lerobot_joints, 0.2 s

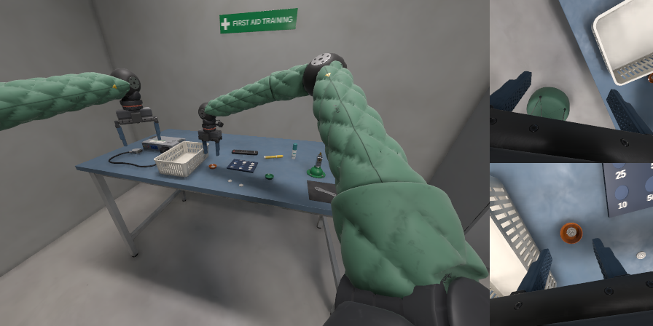R joints -51 142 38 84 123 -70 81, 887 -380 92, 0 0 -100, -82 -57 0, 60. L joints 107 11 -91 68 -76 98 -122, 893 -91 218, 0 0 -100, 0 -100 0, 110. Torso joints 503. Camera 139 -57 441, 72 -52 -46, -58 -81 0
{"right_j1.pos": -51.3, "right_j2.pos": 141.5, "right_j3.pos": 38.0, "right_j4.pos": 84.2, "right_j5.pos": 123.4, "right_j6.pos": -70.5, "right_j7.pos": 81.3, "right_grip.pos": 55, "left_j1.pos": 106.6, "left_j2.pos": 11.1, "left_j3.pos": -90.7, "left_j4.pos": 67.9, "left_j5.pos": -76.2, "left_j6.pos": 98.0, "left_j7.pos": -122.3, "left_grip.pos": 100, "t1.pos": 502.9}

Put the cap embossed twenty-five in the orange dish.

{"right_j1.pos": -49.5, "right_j2.pos": 141.8, "right_j3.pos": 38.6, "right_j4.pos": 83.2, "right_j5.pos": 124.5, "right_j6.pos": -73.2, "right_j7.pos": 80.6, "right_grip.pos": 55, "left_j1.pos": 106.5, "left_j2.pos": 11.0, "left_j3.pos": -90.7, "left_j4.pos": 67.7, "left_j5.pos": -76.2, "left_j6.pos": 98.0, "left_j7.pos": -122.4, "left_grip.pos": 100, "t1.pos": 502.7}
